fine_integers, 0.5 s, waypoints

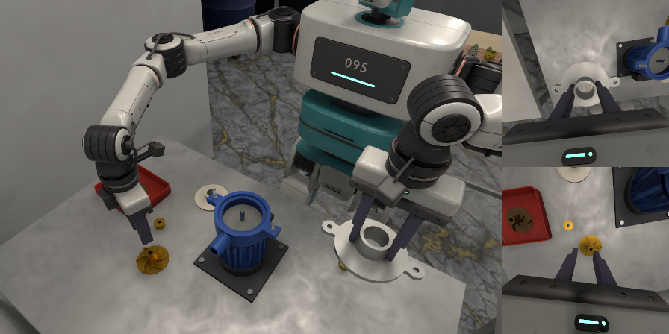R 588 -248 100, -1 0 -100, 27 96 0, 38. L 425 186 259, 0 0 -100, 5 -100 0, 51. Base. Camera 785 188 708, -59 -41 -69, -59 81 2
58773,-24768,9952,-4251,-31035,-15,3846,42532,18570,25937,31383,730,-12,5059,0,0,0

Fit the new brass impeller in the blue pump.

59792,-22778,7952,-4331,-31083,-19,3846,42561,18493,26017,31359,783,20,4059,-57,1,-1
